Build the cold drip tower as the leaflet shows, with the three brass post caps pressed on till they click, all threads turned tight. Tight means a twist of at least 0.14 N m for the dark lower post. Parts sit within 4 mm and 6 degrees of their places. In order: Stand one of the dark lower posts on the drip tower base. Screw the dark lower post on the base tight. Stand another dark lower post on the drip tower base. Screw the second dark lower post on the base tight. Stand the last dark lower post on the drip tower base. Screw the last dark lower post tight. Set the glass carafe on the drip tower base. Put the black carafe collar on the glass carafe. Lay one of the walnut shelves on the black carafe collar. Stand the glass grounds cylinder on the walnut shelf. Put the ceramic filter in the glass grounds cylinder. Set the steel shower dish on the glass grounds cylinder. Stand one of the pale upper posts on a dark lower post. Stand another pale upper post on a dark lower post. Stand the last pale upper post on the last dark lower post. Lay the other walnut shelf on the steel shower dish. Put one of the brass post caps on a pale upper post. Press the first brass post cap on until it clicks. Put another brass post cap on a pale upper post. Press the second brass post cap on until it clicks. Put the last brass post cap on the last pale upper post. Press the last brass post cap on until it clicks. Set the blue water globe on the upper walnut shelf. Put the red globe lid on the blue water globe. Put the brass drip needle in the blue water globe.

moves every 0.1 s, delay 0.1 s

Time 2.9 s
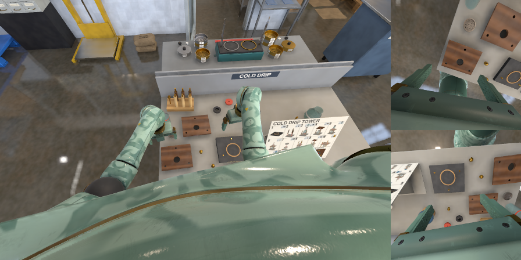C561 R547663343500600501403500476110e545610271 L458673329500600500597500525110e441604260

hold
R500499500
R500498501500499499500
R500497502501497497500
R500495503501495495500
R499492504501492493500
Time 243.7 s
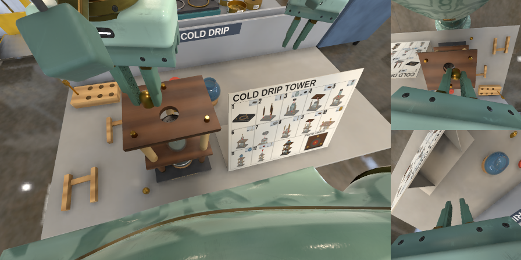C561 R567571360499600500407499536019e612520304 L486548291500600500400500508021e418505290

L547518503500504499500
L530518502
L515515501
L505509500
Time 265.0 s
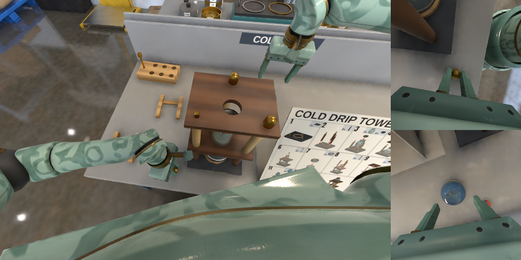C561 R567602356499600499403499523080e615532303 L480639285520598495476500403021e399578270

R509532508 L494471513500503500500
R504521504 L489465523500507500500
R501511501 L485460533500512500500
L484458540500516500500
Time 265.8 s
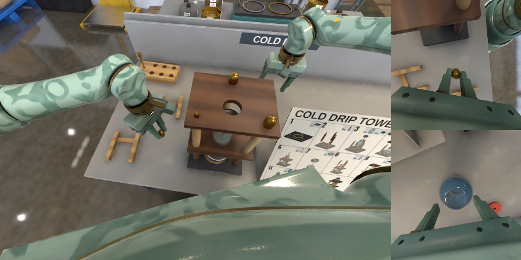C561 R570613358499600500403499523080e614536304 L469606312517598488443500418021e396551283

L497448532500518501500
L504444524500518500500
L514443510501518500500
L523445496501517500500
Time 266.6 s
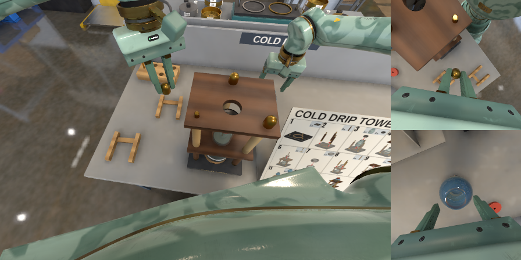C561 R570613358499600500403499523080e614536304 L485564312508598483409500459021e414520293

L533478461499513500500
L528485466500509499500
L520493474
L513498483
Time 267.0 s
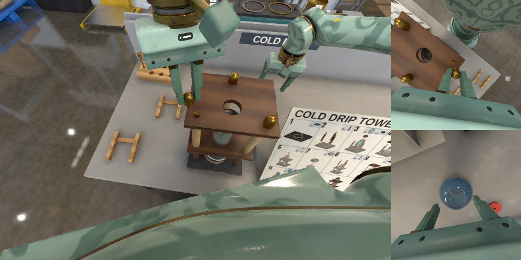C561 R570613358499600500403499523080e614536304 L497557297506598482404500472021e424516295

L506500492499500500500
hold
hold
hold
hold
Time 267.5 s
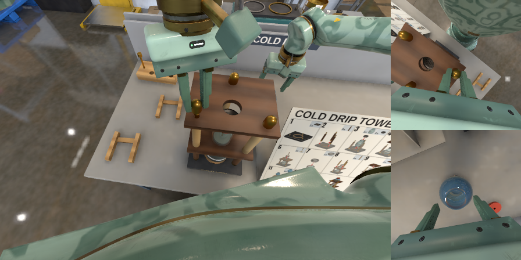C561 R570613358499600500403499523080e614536304 L498557295506598481404500472021e425516295

L500500499
L501502500
L501504500
L500505500
L500505500
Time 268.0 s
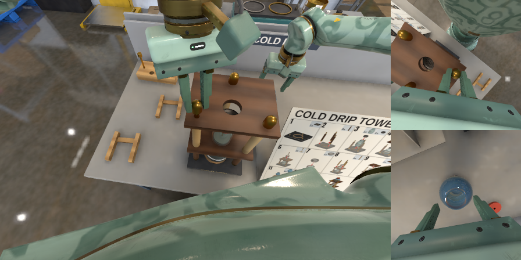C561 R570613358499600500403499523080e614536304 L499558295505598481404500472021e425517295

L500505500
L500504500
L500504500
L500504499
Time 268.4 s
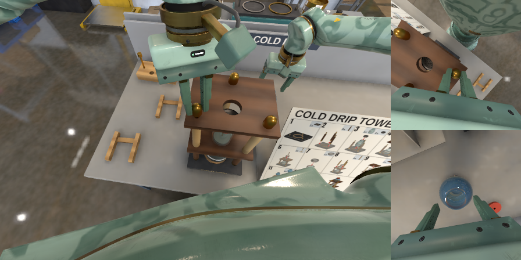C561 R570613358499600500403499523080e614536304 L499561296505598481404500472021e425518296

L500504499
L500504500
L500504500
L500504499
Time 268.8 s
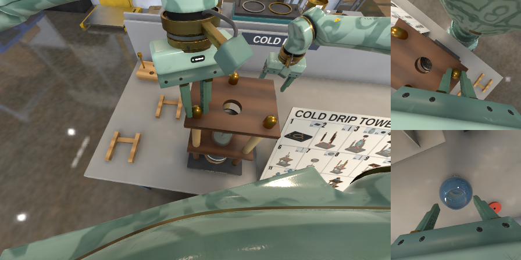C561 R570613358499600500403499523080e614536304 L499563296505598481404500472021e425520296

hold
L500499499
hold
hold
hold
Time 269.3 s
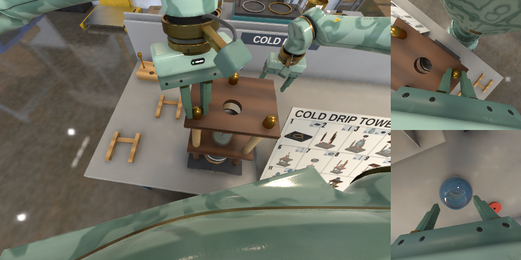C561 R570613358499600500403499523080e614536304 L499563296506598481404500472021e425520296

hold
L500500500
L500500500500500500510
L500500499500500500507
L500499499
L500493500
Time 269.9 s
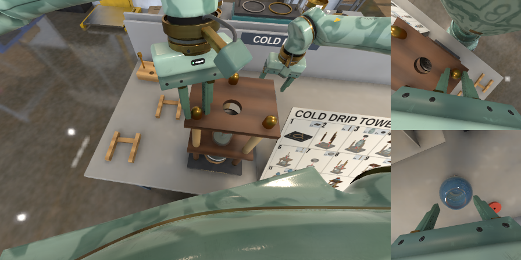C561 R570613358499600500403499523080e614536304 L499563296505598481404500472028e425520296

L500487500
L500485499
L500487499500500500472
L500492499505500501500
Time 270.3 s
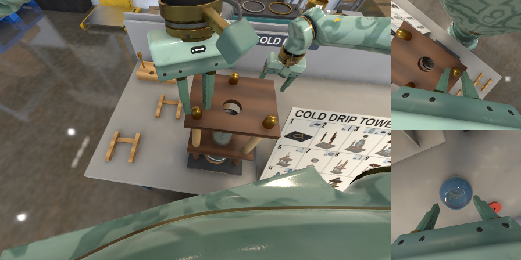C561 R570613358499600500403499523080e614536304 L499558296506598481404500472000e425516295

L500498499511500503500
L500500499513500503500
L500500499512500503500
L499499500508500502500
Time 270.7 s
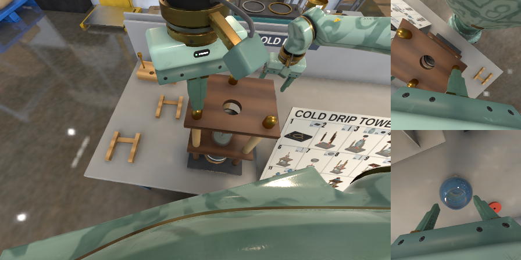C561 R570613358499600500403499523080e614536304 L499557296501600497404501472000e426511294

L500500500
L500503500
L500507499
L500508499
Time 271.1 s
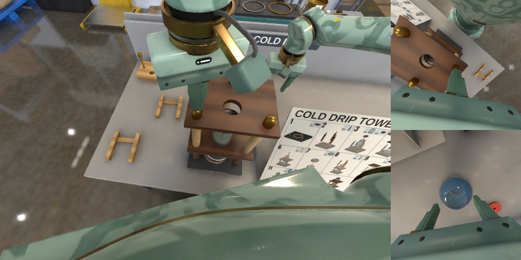C561 R570613358499600500403499523080e614536304 L499559296501600500404501472000e426511294

L500508499
L500510500
L499512500
L499512500500501501500
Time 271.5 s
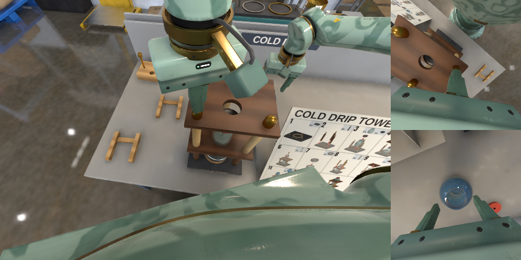C561 R570613358499600500403499523080e614536305 L499559296501600501404501472000e426512295

hold
hold
hold
R500507501 L499501500
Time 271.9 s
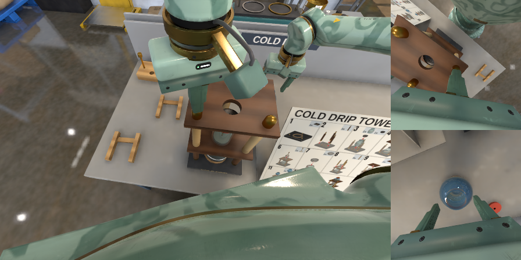C561 R570613358499600500403499523080e614536305 L499559296501600501404501473000e427512295

R500514502 L499488500
R500516501 L494468502
R500513499500500500470 L486453502
R499507499 L470454505
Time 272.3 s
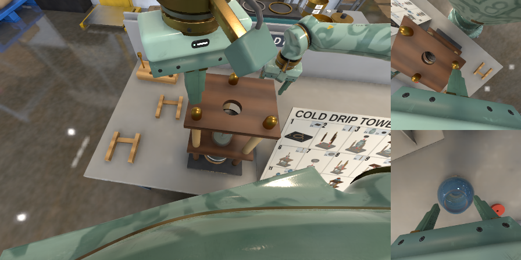C561 R570619358499600500403499523059e612538305 L496548296500600501404500473000e424504291

L456462511
L446473515
L441482515
L439488515
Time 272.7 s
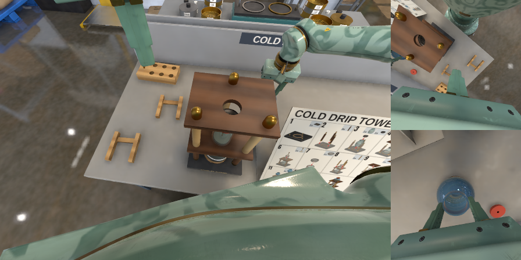C561 R570619358499600500403499523057e612538306 L474535302501600501404501473000e407497281

R500502500500500500490 L439492515
L445495514
L454495512
R500501499 L466495510
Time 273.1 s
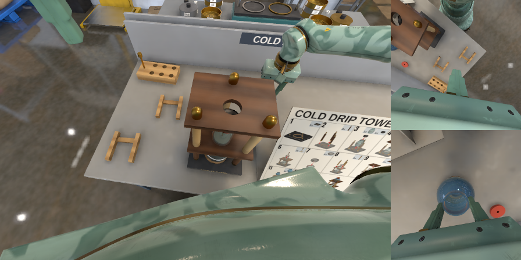C561 R570619358499600500403499523057e612538306 L451532308501600501404501473000e392497270

R500499499 L478496506
R500490500 L490498503
R500478500
R500463499
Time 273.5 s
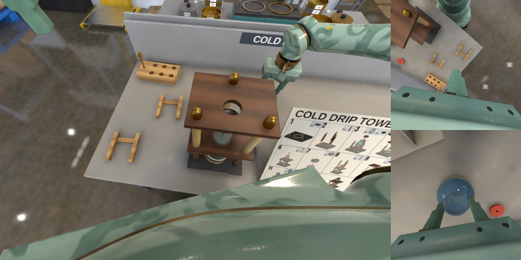C561 R570615358499600500403499523057e613537305 L445531309500600501404500473000e390496267

R499451498500501500500
R497442497500504500500 L499500499
R495437495500506500500
R493436491500508500500
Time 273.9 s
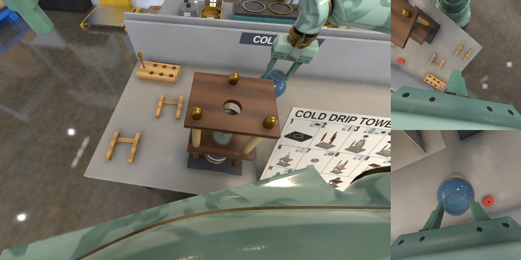C561 R569592357499600500404499527057e616529302 L445531309500600501404500473000e390496267

R490437488500509500500
R487439485500509500500
R483440482500508500500
R479442478499508500500
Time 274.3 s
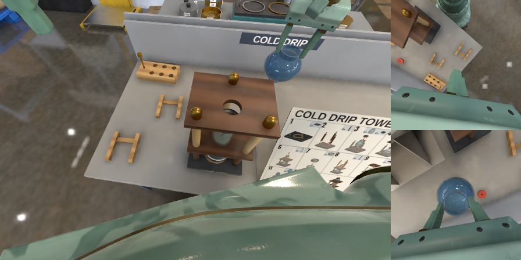C561 R564566351499600500408499539057e615520301 L445531309500600501404500473000e390496267

R476445475499509500500
R472449470500509500500
R469454466500508500500
R465461462500508500500
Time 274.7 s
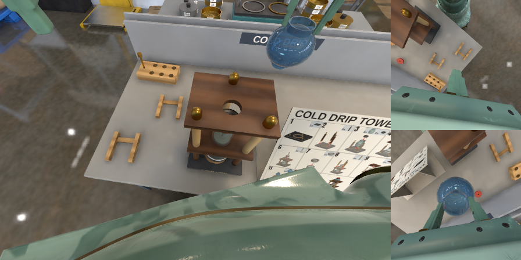C561 R553544339500600500414500550057e611511302 L445531309500600501404500473000e390496267

R462468459500509500500e483478506
R460476456500509500500
R458482454500508500500
R457489453499508501500
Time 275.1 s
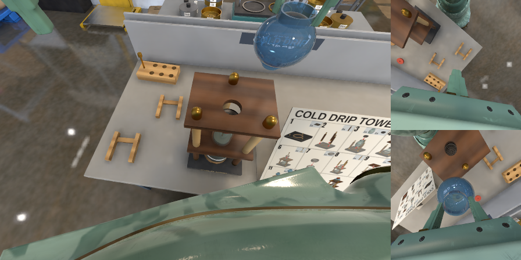C561 R536533321500600501421500561057e602502306 L445531309500600501404500473000e390496267

R457495453499508501500
R463502459499506500500
R470508466499504500500
R481512478
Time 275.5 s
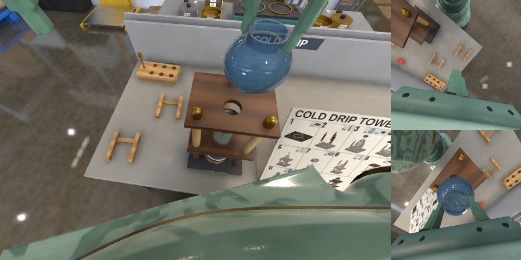C561 R521534304501600500427500568057e589500314 L445531309500600501404500473000e390496267

R490514489
R497509496
hold
hold
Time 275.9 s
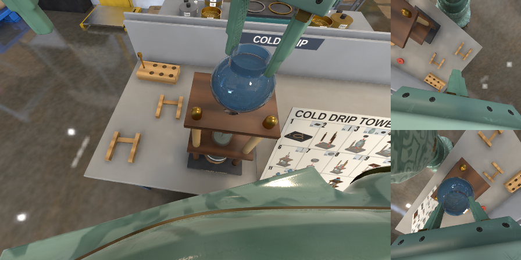C561 R518538301500600499427500568057e586502316 L445531309500600501404500473000e390496267

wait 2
R500500500
R500502500
R500504500501500500500
R500504500
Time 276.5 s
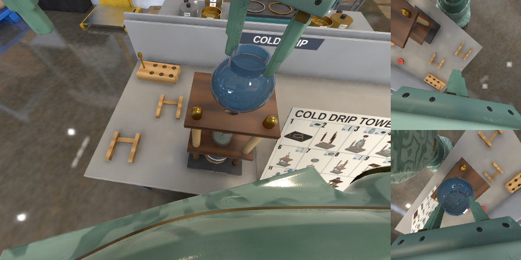C561 R518539301500600500427500568057e586503316 L445531309500600501404500473000e390496267

R500504500
R500504500500500501500
R500504499
R500504499
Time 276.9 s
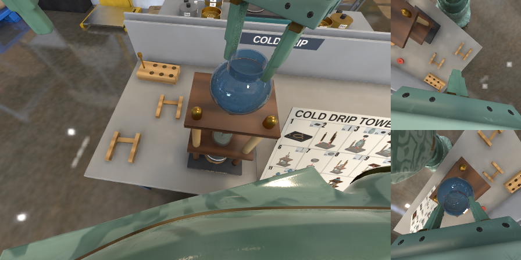C561 R518541301499600500427499568057e586504316 L445531309500600501404500473000e390496267

R500504500
R500504500
R500504499
R500504499
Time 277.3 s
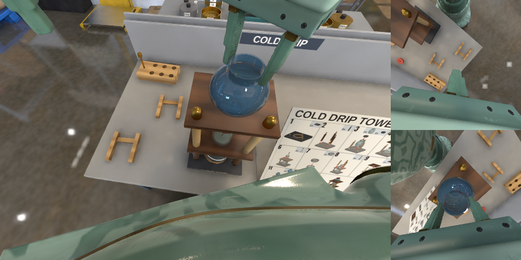C561 R518543301499600500427499568057e587506317 L445531309500600501404500473000e390496267

R500504499
R500504499
R501503499
R501501500
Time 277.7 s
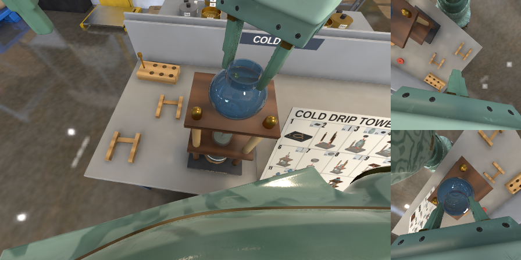C561 R518545301499600500427499568057e587507317 L445531309500600501404500473000e390496267

R500499500
hold
hold
R500499499
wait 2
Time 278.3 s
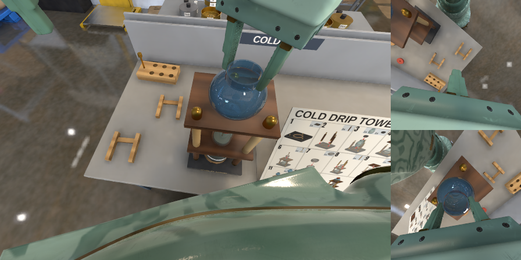C561 R518545301499600500427499568057e587507317 L445531309500600501404500473000e390496267

R500500500500500500517
hold
hold
hold
R500496499
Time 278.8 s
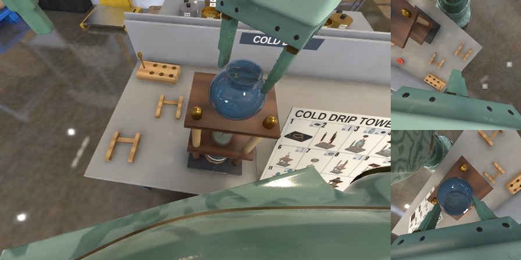C561 R518545301499600500427499568074e587507317 L445531309500600501404500473000e390496267

R500485499
R499475501
R497467507
R493468516501499499506
